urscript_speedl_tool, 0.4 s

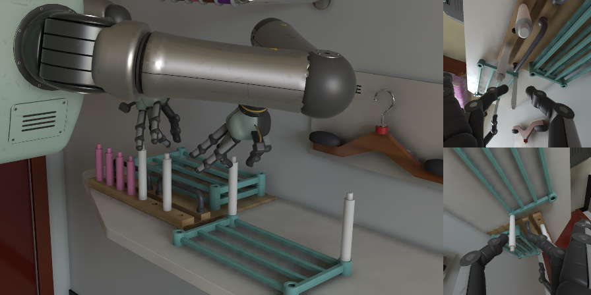R 46 399 1326, -14 89 43, -95 0 -30, 30, tips 0 -25 145, 23 98 133, 0 23 147, -23 98 133. L -117 399 1506, 41 89 -21, 43 1 91, 30, tips 0 24 145, 23 -102 129, 0 -23 147, -23 -102 129. Base. Camera 593, 0 27 96, 100 -2 0

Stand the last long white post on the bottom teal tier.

speedl(in_tool([-0.171, 0.125, 0.095, -0.25, 0.01, -0.47]), a=5) # right
rq_move(196) # right
set_thumb([0.000, 0.000, 0.000]) # right
set_index([0.000, -0.002, 0.001]) # right
set_middle([0.000, 0.000, 0.000]) # right
set_ring([0.000, -0.004, 0.004]) # right
speedl(in_tool([0.125, 0.012, -0.065, 0.19, 0.00, 0.44]), a=5) # left
rq_move(195) # left
set_thumb([0.000, 0.000, 0.000]) # left
set_index([0.000, 0.000, 0.000]) # left
set_middle([0.000, 0.000, 0.000]) # left
set_ring([0.000, 0.000, 0.000]) # left
set_base([0.000, 0.000, 0.000])
